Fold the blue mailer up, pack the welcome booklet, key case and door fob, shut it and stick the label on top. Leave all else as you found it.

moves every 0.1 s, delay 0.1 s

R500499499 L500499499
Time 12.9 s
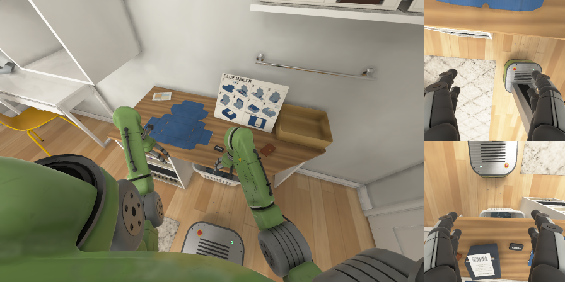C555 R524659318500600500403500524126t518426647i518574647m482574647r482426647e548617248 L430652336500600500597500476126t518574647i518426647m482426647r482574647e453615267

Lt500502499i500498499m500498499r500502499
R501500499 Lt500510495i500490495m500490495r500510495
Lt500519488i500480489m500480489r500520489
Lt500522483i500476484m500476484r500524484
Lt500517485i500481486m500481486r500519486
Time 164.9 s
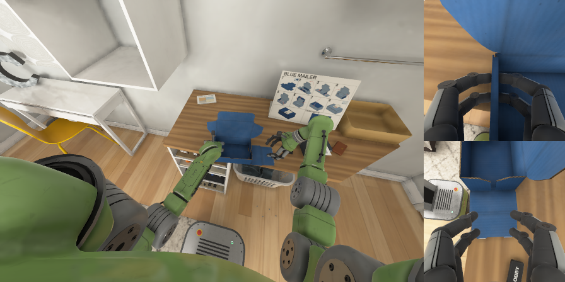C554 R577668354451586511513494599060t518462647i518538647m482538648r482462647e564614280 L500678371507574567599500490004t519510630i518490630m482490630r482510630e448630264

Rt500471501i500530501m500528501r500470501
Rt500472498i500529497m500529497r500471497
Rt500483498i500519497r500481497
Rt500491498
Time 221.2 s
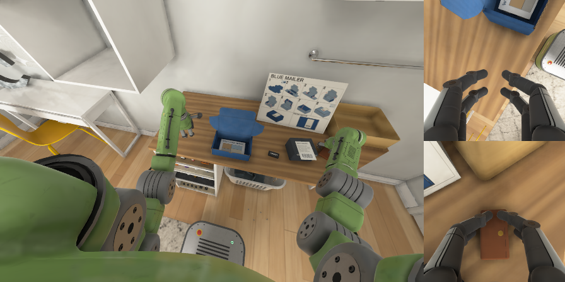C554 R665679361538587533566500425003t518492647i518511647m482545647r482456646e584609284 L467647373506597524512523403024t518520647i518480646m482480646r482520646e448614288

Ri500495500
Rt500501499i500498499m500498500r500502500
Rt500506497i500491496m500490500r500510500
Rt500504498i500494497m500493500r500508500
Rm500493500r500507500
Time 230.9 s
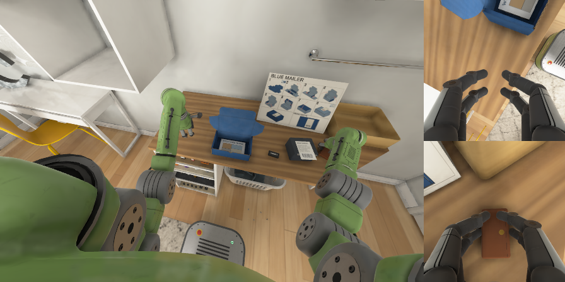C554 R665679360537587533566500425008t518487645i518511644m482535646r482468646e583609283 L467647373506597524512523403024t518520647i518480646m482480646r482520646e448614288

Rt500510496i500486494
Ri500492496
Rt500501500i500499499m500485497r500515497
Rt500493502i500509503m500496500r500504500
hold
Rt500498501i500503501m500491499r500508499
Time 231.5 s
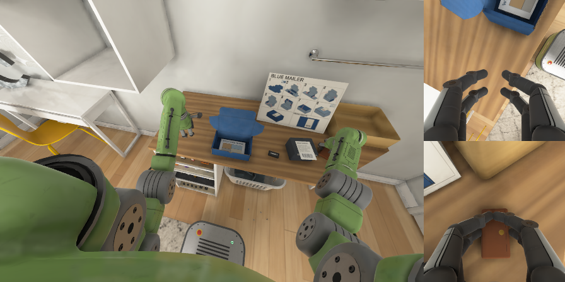C554 R665679360537587533566500425003t518488644i518508643m482535646r482468646e583609283 L467646373506597524512523403024t518520647i518480646m482480646r482520646e448614288

Rt500507498i500491497m500483497r500516497
Rt500510496i500486494m500479495r500520495
Ri500489495
hold
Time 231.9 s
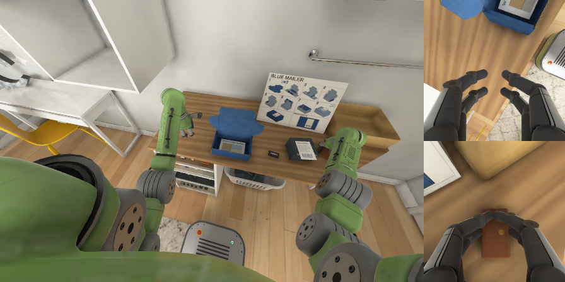C554 R665679360537587533566500425000t518492643i518504642m482534646r482468646e583609283 L467647373506597524512523403024t518520647i518480646m482480646r482520646e448614288

Rt500497501i500504502m500490499r500509499
Rt500493502i500509503m500496500r500504500
Rt500494502
Rt500499500i500501500m500491499r500509499
Rt500508498i500490496m500482497r500517497
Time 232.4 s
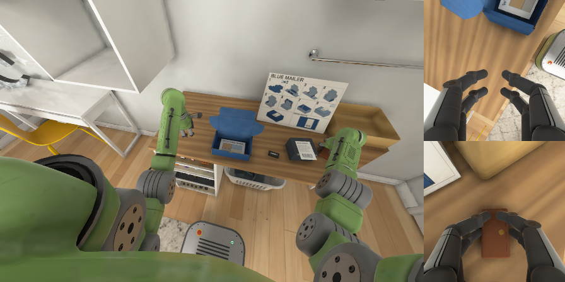C554 R665679360537587533566500425009t518486645i518511644m482535646r482468646e583609283 L467646373506597524512523403024t518520647i518480646m482480646r482520646e448614288

Rt500510496i500486494m500479495r500520495
hold
Rt500502499i500496498m500482496r500517496
Rt500495502i500507503m500494500r500506500
Rt500493503i500509504m500496500r500504500
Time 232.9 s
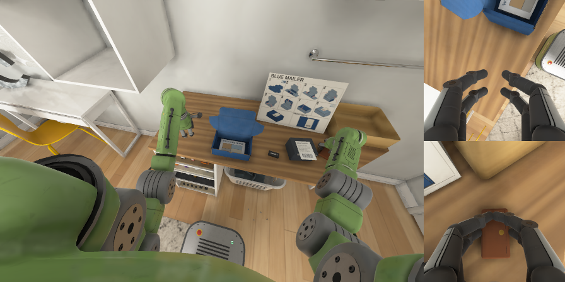C554 R665679360537587533566500425000t518491644i518505642m482534646r482468646e583609283 L467646373506597524512523403024t518520647i518480646m482480646r482520646e448614288

Rt500495502i500507503m500495500r500505500
R495499498t500504499i500495498m500487498r500513498 L499502501500503500500
R495495498t500511495i500486493m500479495r500521495 L500502501501514502500
R496488499i500487494 L500502502502524504500
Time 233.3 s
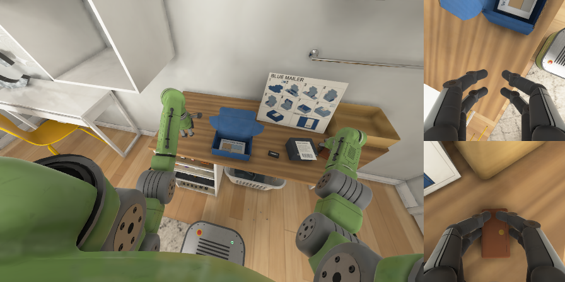C554 R664678360537587533566500425000t518491644i518505642m482534646r482468646e583609283 L467646373507597524503524403024t518520647i518480646m482480646r482520646e447615287

R495479498t500504498i500493497m500480496r500519495 L500502502502528504500
R495471498t500496502i500504502m500491499r500508499 L499502501501528504500
R496462499t500494502i500508503m500496499r500504499 L499502501502528505500
R496457499t500495502m500495499 L499503501502528505500
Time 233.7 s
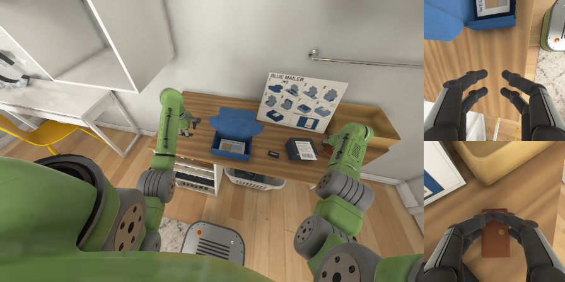C554 R664667360538586533566500425002t518489644i518507643m482535646r482468647e582606282 L467646373510597523461525411024t518520647i518480646m482480646r482520646e447616288

R496456499t500500499i500501500m500490498r500509498 L500503502502528504500
R490463499499499501500t500507497i500491496m500482496r500517496 L500502502502528504500
R471480498499497501500t500509496i500487494m500479495r500521495e519485503 L500502502502528504500e512503506
R453495496499495500500 L500502502502528505500
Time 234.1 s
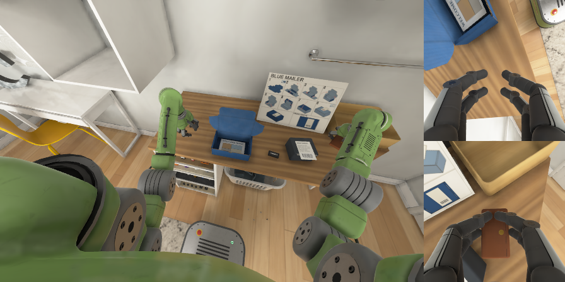C554 R660652360536587534568500426000t518492643i518505642m482534646r482468646e579601281 L468647374513597522426524437024t518520647i518480646m482480646r482520646e446618291

R445501495500494500500t500503499i500494498m500481496r500519495 L499502502503528505500
R445502496500495500500t500497502i500504502m500491499r500508499 L499502501503528504500
R446502496499495500500t500493503i500509504m500496500r500504500 L500503501503527503500
R446503496498494501500t500495502i500507503 L501502502504527504500
